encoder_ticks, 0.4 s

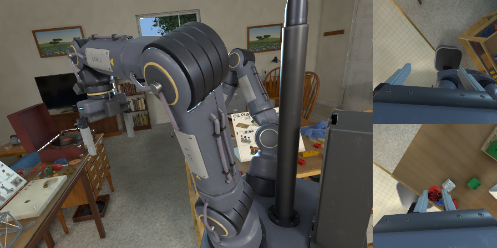R joints -4 28 -21 124 -23 27 6, 360 -279 109, 0 0 -100, 0 -100 0, 30. L joints -1 -3 9 88 -19 98 8, 352 273 463, 0 0 -100, 0 -100 0, 110. Torso joints 577. Base. Camera -121 538 661, 59 -74 -33, -80 -59 -11
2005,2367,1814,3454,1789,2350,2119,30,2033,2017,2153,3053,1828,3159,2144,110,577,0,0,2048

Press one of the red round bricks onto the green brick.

2004,2368,1814,3454,1789,2350,2120,0,2034,2019,2152,3052,1827,3158,2143,110,577,-31,-42,1923
